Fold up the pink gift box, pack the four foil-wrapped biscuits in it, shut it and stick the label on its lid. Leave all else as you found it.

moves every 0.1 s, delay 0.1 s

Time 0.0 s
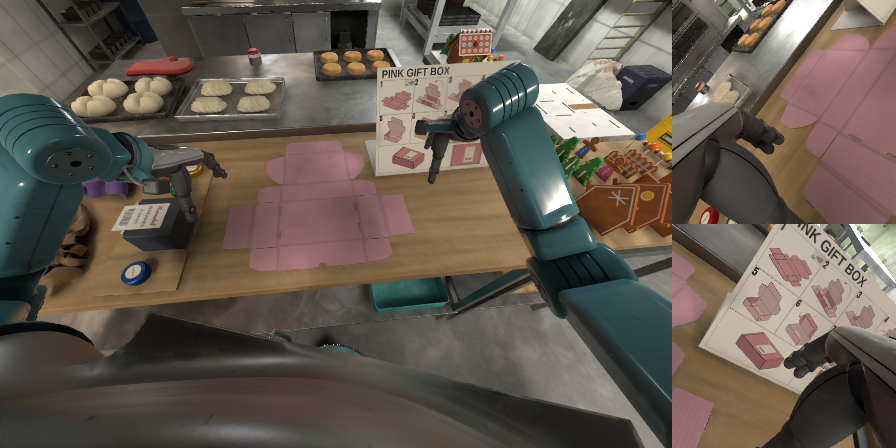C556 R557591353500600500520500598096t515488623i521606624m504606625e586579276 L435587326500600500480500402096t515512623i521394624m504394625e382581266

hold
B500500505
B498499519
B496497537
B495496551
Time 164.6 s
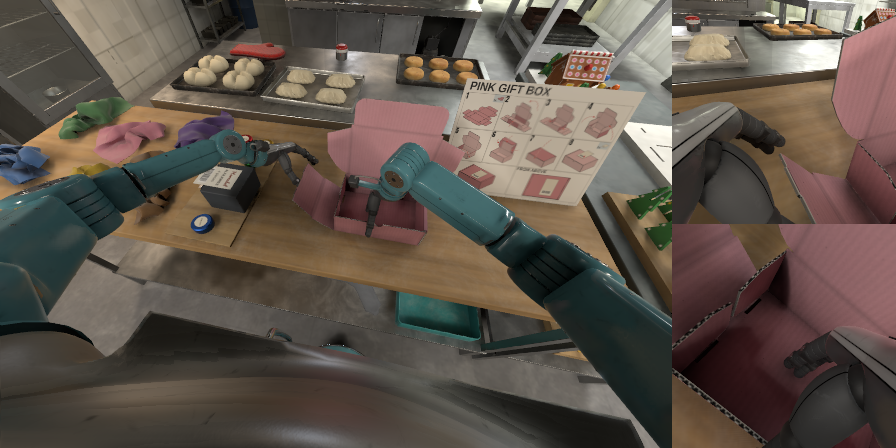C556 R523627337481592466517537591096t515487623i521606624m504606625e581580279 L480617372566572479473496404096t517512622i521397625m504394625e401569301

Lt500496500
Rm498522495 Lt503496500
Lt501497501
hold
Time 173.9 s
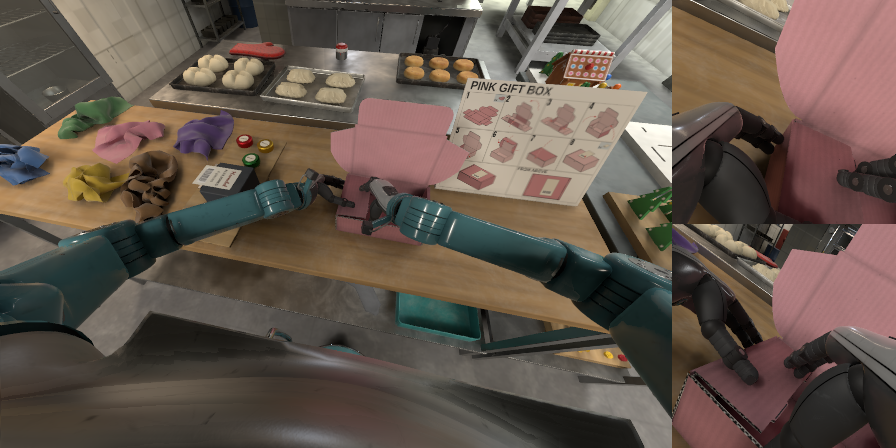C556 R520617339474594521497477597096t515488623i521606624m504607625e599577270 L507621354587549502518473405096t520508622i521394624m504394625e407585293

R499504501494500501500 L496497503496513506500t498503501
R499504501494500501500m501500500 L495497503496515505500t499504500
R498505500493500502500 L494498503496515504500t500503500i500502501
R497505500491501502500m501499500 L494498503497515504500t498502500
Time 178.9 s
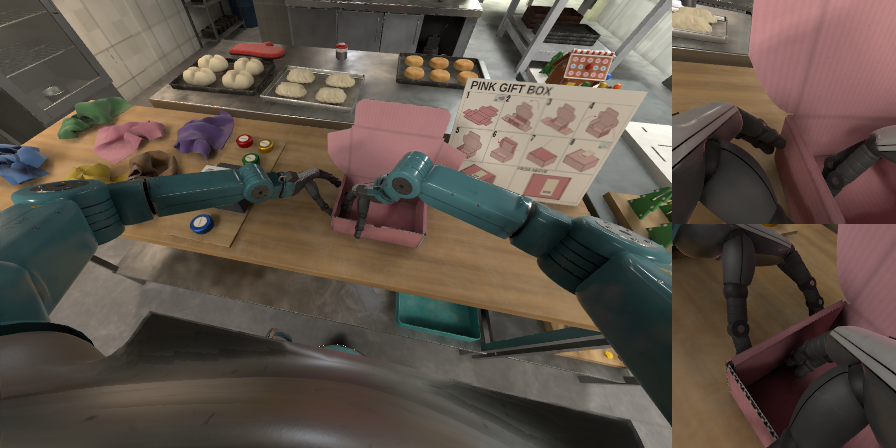C556 R511626336468589467479527594096t516488623i522610622m504606625e587571281 L499623354576561479480492402096t513512622i520400626m504394625e402570301

R495508497497497502500i512506496
R495508497499497502500i511504497
R494509496i510501499 L509500497500501499500
R494509496i509499501 L502498493502506501500
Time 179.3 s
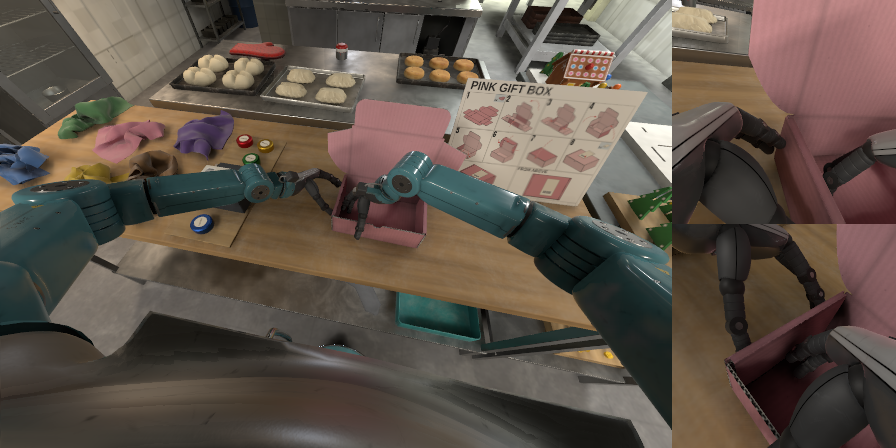C556 R511627335467587465480530593096t516488623i524612621m505605625e587571281 L500623354576561479480491402096t513512622i520400626m504394625e402570301

Ri508496502m499502501 L492495490505512505500
Ri507495502m499504501 L488491489506516507500t505498500i504511502e492481503
Ri506495501m497506501 L490489490506517508500t498501501
Ri505496501 L494488491506518508500t495503500i502506501
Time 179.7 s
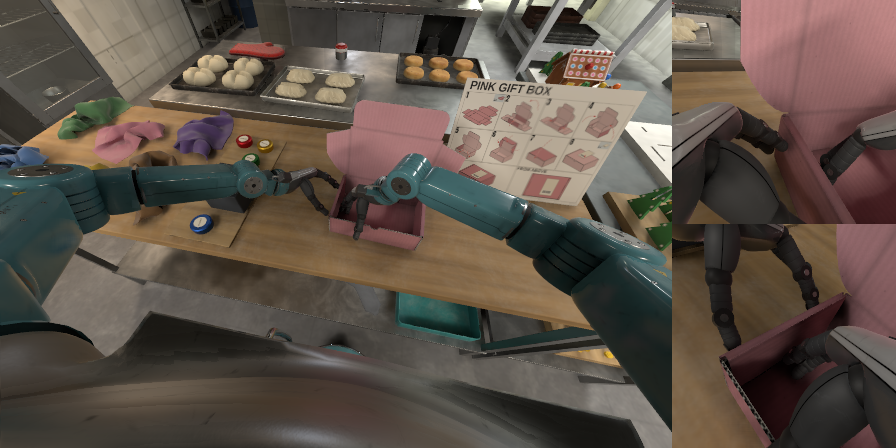C556 R510627335466587465479529593096t516488623i526607623m506602625e586572281 L495622352569567474468496405094t521508623i521406627m504394625e399563302

Rt499500500i502496501m496508500 L496487493507518508500t495503500
Ri501496501m496509500 L497488496507518508500
Ri500495501 L498489498507518508500i502501501
Ri499496501m497510499 L499490501506518508500i501499500
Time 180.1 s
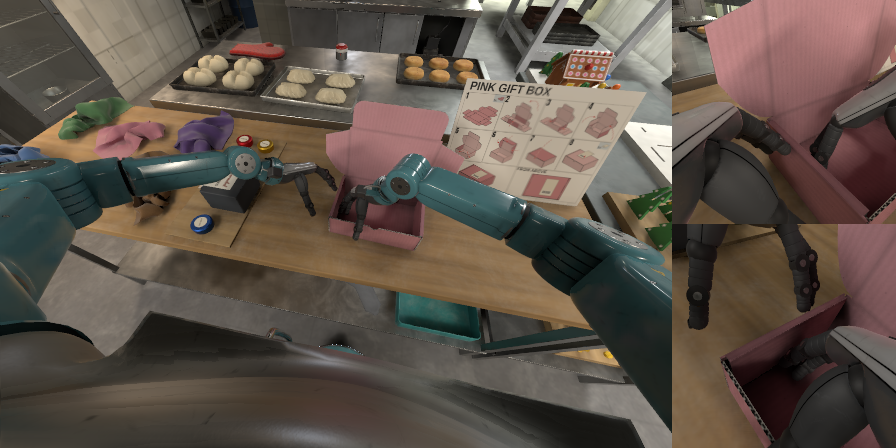C556 R510627335466587465478529593096t515488622i527601625m505602626e586572281 L492617349553577466447500415095t516512623i522411628m504394625e398561303

Ri498496501m497511499 L498491504506517508500i499487497
Ri497502501m498511499 L498492505506517508500i498485496
Ri496507499m498512499 L498493505507517508500i498487497
Ri497507498m499513498 L499493506507516508500
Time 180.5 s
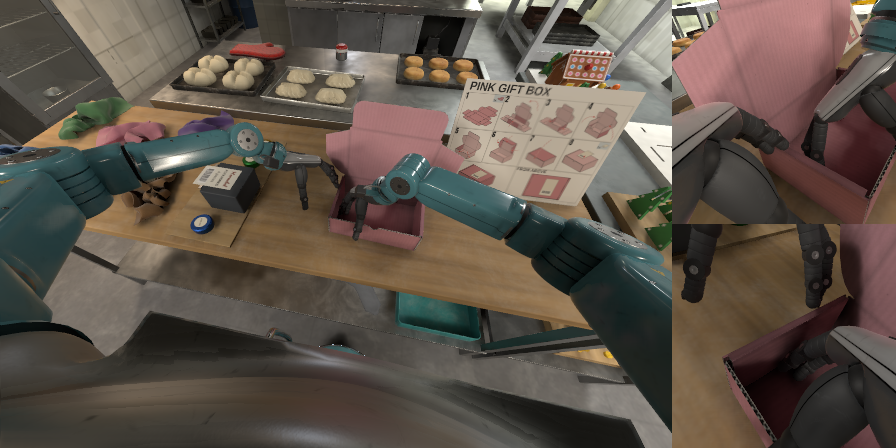C556 R509627335466587465477529593096t515488623i525598626m503603626e586572281 L491614350535586463427500431096t515512623i522400626m504394625e402559306

L498493506507516508500
Ri499502499m499514498 L499493506507516508500
L499494506506516508500
Rm500515498 L499494506506516509500
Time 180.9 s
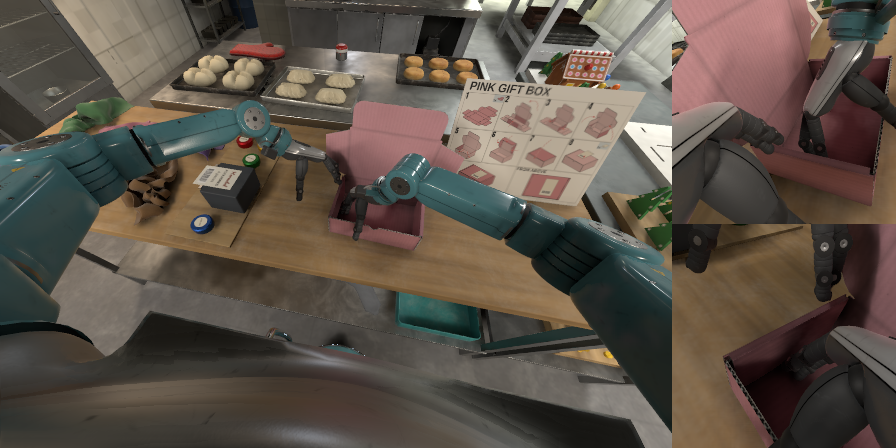C556 R509627335466587465477529593096t515488623i521601626m503603626e586572281 L490611352516593466413497451096t515512623i521394624m504394625e408557310

L499494506507516509500e514487510
Rm500516498 L499494505507516508500
Rm500516497 L498494506507516508500
Rm499517497 L498495506506516508500
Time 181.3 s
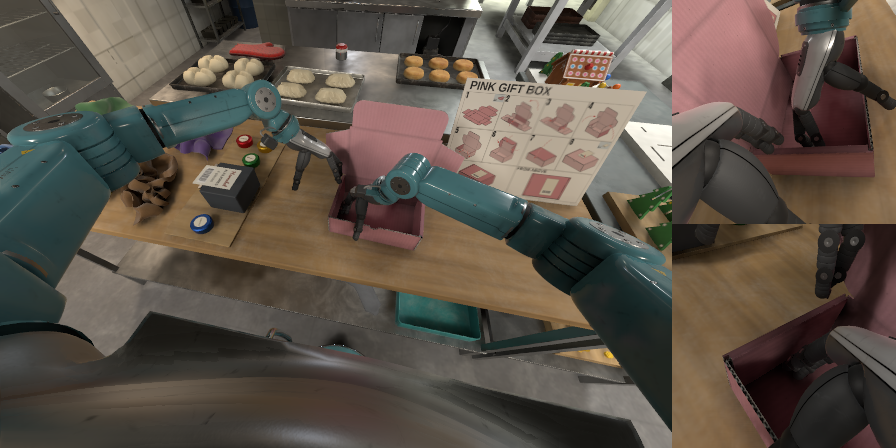C556 R509627335466587465477529593096t515488623i521602625m504604626e586572282 L488608354497597475405490472096t515512623i521394624m504394625e414552314

L498495505506516508500
L499495505507516508500
Rm497510498 L500495505507516508500
Rm496508498 L501496506507516508500
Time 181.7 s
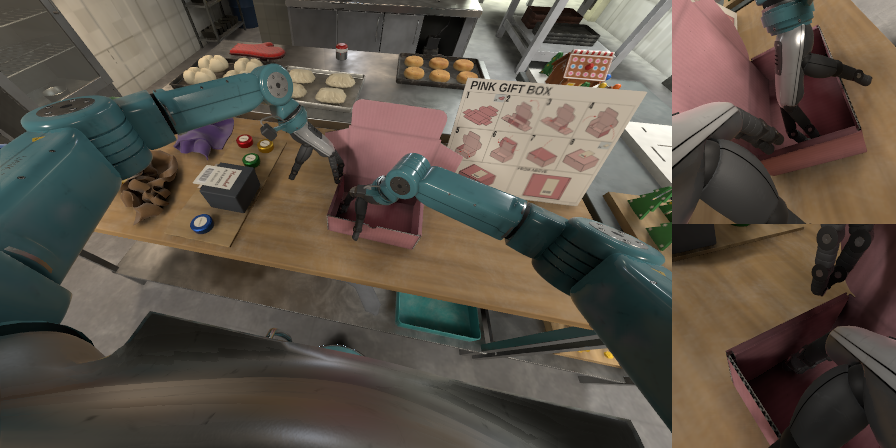C556 R509627335466587465477528593096t515488623i521602625m506611625e586572281 L487605356481597487402480493096t515512623i521394624m504394625e420548317

Rm496507499 L502497506507516508500
Rm496506499 L511503508506514507500
Rm495505499 L520510510504511506500
Rm495504500 L518510508503506504500
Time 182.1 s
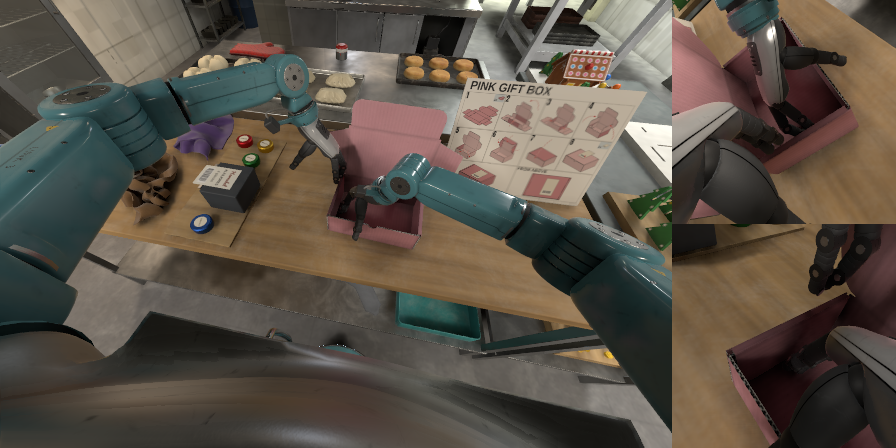C556 R509627335466587465477528593096t515488623i521603625m506611624e586572281 L489604359469595502406469513096t515512623i521394624m504394625e427546319

Rm495503500 L508505504
Rm495502500
Rm495501500
hold
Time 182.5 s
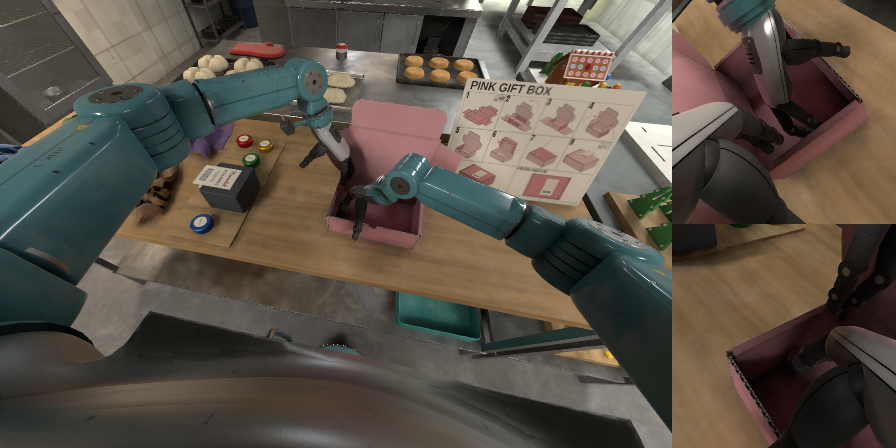C556 R509627335466587465476528593096t515488623i521603625m505611625e586572281 L493607361466594506408466517096t515512623i521394624m504394625e434547319

Rm495500501
Rm495499501
L500500500
Rm495498501
Rm495497501 L500500500
hold
Rm495496502
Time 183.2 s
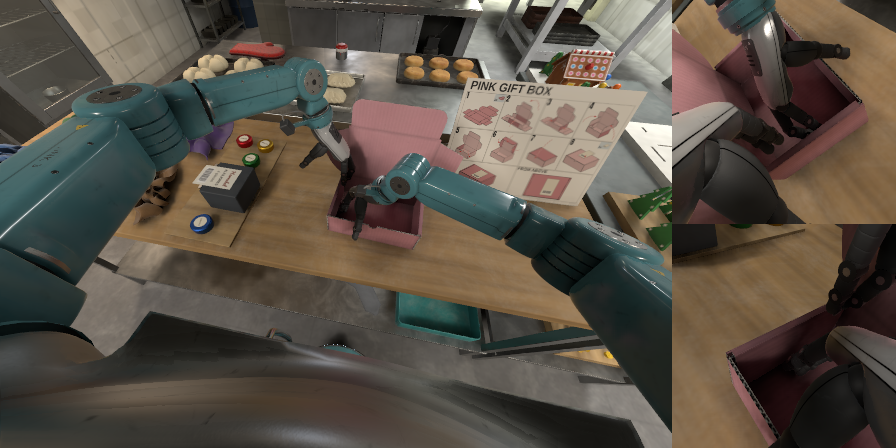C556 R509627335466587465476528593096t515488623i521603625m504610624e586572281 L493606361466594506408466517096t515512623i521394624m504394625e434547319

Rm495496502
Rm495495502
hold
Rm495494502
hold
Rm495493502
hold
Rm496493502
Rm496492502
hold
Rm496491502
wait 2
Rm496491501
Rm496490501
hold
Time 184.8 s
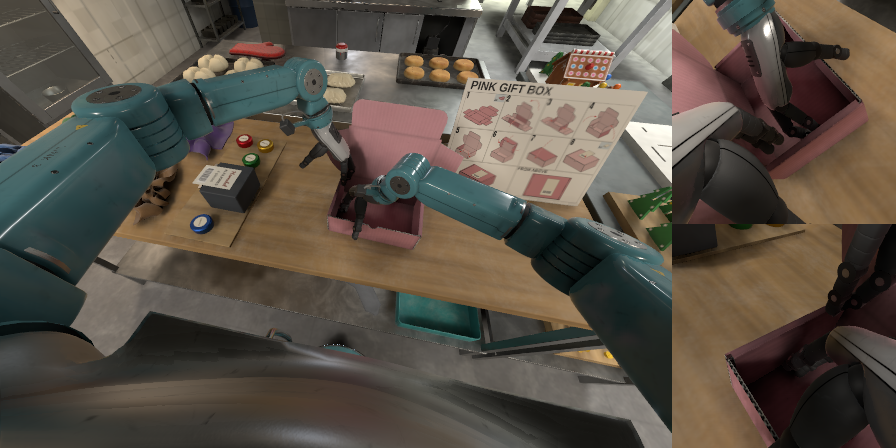C556 R509627335466587465476528593096t515488623i521603625m504607625e586572281 L493606361466594506408466517096t515512623i521394624m504394625e434547319

Rm497494502
Rm497497502
Rm497498502
Rm497499501
Rt501501500m498500501
Rm498501501
Rm498502501
Rt499499500m498503501
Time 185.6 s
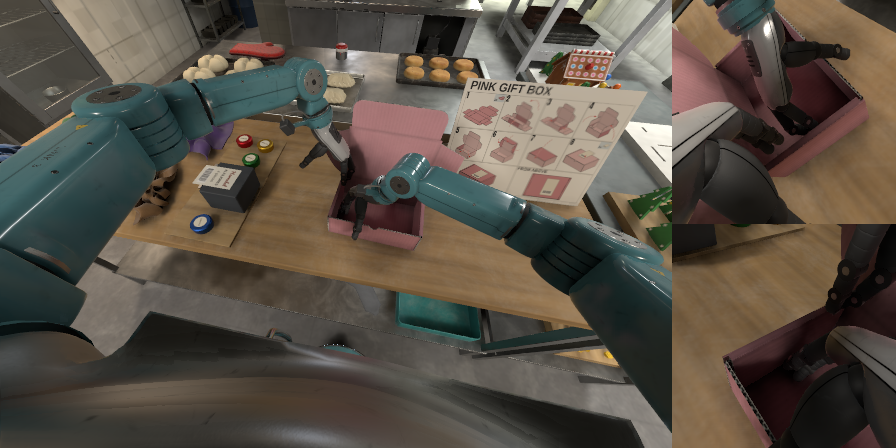C556 R509627335466587465476529593096t516488623i521604625m504602626e586572281 L493606361466594506408466517096t515512623i521394624m504394625e434547319

Rm498504501
Rm498505501
Rm498506500
hold
Rm498507500
Rm498508499
hold
Rm497509499
Rm497509499
Rm497510499
hold
Rm497511499
hold
Rm497512499
hold
Rm497513498
hold
Rm498514498
hold
L497502503499502500500
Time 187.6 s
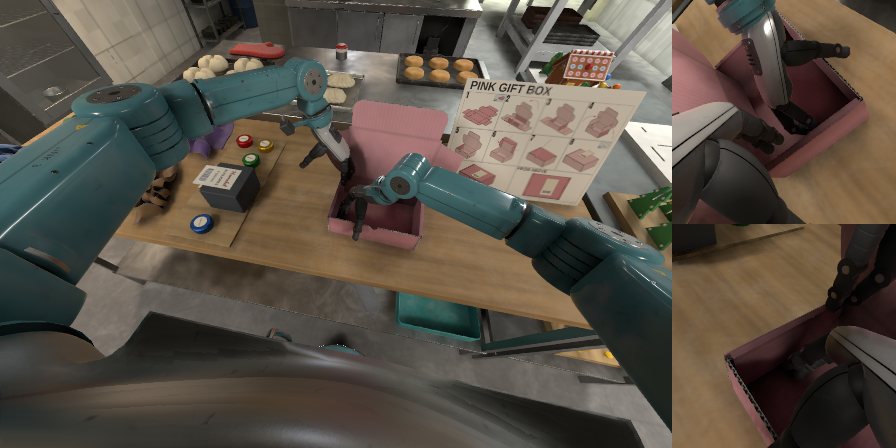C556 R509627335466587465477529593096t515488623i521604625m504604626e586572281 L493606361466594507408466517096t515512623i521394624m504394625e434547320

Rm497515497 L492503505499503500500
L492505506500502500500e498499500
Rm497516497 L495508504e499500500
L499510502
